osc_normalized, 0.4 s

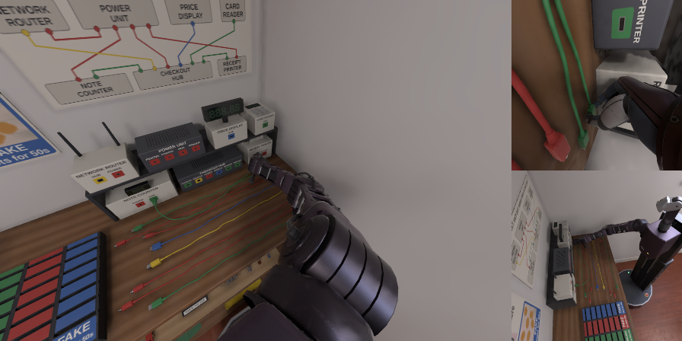R 478 -604 11, -17 -69 -71, 97 -24 0, 7, tips 12 26 105, 13 53 106, 5 37 63, -8 34 56, -18 33 51. Base. Head -52 45. Camera 100 -67 623, 44 -56 -71, -79 -61 0

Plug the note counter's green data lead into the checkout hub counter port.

[0.000, 0.000, 0.000, 0.000, 0.000, 0.000, 1.00, 0.009, 0.061, -0.019, 0.013, -0.060, -0.024, 0.000, 0.000, -0.013, 0.000, 0.000, -0.013, -0.001, 0.000, -0.011, 0.000, 0.000, 0.000, 0.000, 0.000]
